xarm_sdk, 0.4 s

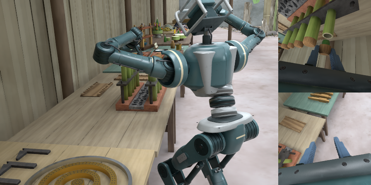R 483 -427 1138, 70 -20 -68, -21 -98 6, 50. L 462 236 1042, 71 1 -70, -2 100 0, 30. Base. Camera -1023 1050 1350, 81 -50 -30, -53 -84 -5
right.set_servo_cartesian([483.3, -427.1, 1138.2, 174.7, -46.7, -8.4])
right.set_gripper_position(390)
left.set_servo_cartesian([462.0, 235.8, 1042.4, -179.7, 45.4, -178.8])
left.set_gripper_position(231)
base.move(0.0, 0.0, 0.0)

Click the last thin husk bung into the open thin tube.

right.set_servo_cartesian([483.3, -427.0, 1138.4, 174.7, -46.7, -8.4])
left.set_servo_cartesian([463.2, 237.2, 1027.9, -180.4, 44.9, -179.3])
left.set_gripper_position(0)
base.move(0.1, 0.0, 0.0)
